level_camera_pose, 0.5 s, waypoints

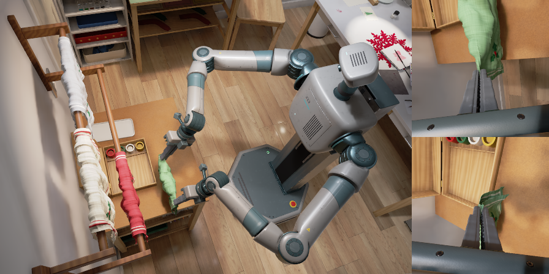R -30 1282 560, -46 84 -27, 80 53 28, 4. L 41 1282 356, -53 84 -7, 80 53 28, 2. Base. Camera 1448, 11 88 46, 99 -13 0
R493821390454584473580553528004 L510820339447584493580553528002 B500500500

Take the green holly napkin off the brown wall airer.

R527853402454584473580553528003 L544853351447584493580553528000
